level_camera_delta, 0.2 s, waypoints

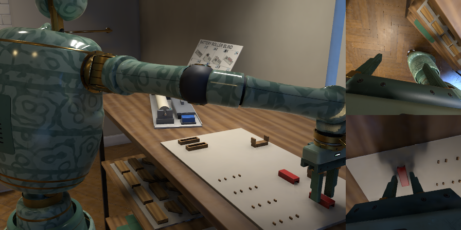R 340 412 707, 0 100 0, -89 0 -46, 33. L -536 314 1543, 0 100 0, 81 0 -59, 110. Base. Camera 442, 0 30 95, 100 1 0

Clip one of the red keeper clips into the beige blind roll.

R500507500500500500500 L500500500 B500500500
